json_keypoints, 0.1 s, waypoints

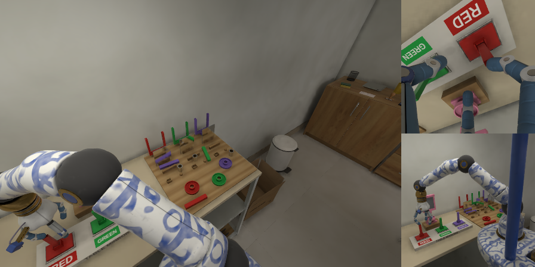R 488 358 994, 1 3 -100, 87 49 3, 65, tips 0 -42 147, 32 18 143, -36 21 146. Base. Camera 6 99 1619, 62 -45 -64, -59 -81 0
{"arm": {"points": [486.9, 354.3, 1113.8, 451.5, 337.4, 992.8, 525.2, 379.0, 995.0], "thumb": [0.0, -41.8, 146.7], "index": [32.5, 18.4, 143.1], "middle": [-36.4, 20.6, 146.3]}, "base": [0.0, 0.0, 0.000]}

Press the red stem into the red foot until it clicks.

{"arm": {"points": [487.0, 357.9, 1099.9, 447.3, 333.7, 979.8, 528.3, 379.4, 979.9], "thumb": [0.0, -41.0, 146.7], "index": [42.5, 25.3, 150.2], "middle": [-36.0, 20.5, 146.2]}, "base": [0.5, -0.1, 0.000]}
